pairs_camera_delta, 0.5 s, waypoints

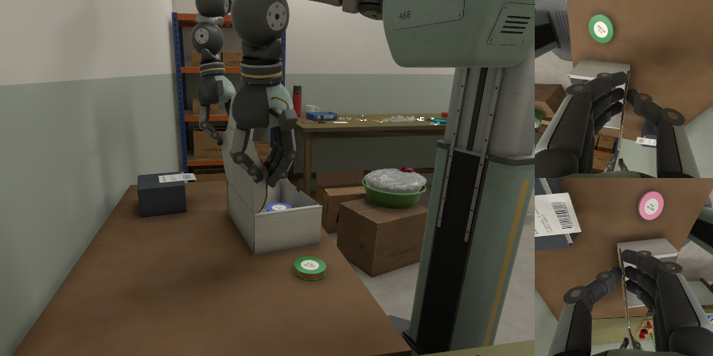R -108 -98 832, 14 97 18, 93 -19 31, 0, tips 0 -10 144, 23 6 146, 0 7 146, -23 6 147. L -5 -10 558, 2 88 48, -94 18 -29, 0, tips 0 11 144, 23 -5 146, 0 -6 147, -23 -6 147. Base. Camera 340, 1 -95 -30

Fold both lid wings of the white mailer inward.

R: position x=+21 y=-1 z=+3 rotation rx=+2.2 ry=+21.0 rz=+1.4 thumb thumb_x=+0 thumb_y=+7 thumb_z=-3 index index_x=+0 index_y=-3 index_z=-1 middle middle_x=+0 middle_y=-5 middle_z=-1 ring ring_x=+0 ring_y=-4 ring_z=-2 | L: position x=+17 y=-4 z=+11 rotation rx=+1.7 ry=-17.7 rz=-11.5 thumb thumb_x=+0 thumb_y=-7 thumb_z=-3 index index_x=+0 index_y=+3 index_z=-1 middle middle_x=+0 middle_y=+4 middle_z=-2 ring ring_x=+0 ring_y=+4 ring_z=-2 | base forward=+0 left=+0 turn_left=+0.0
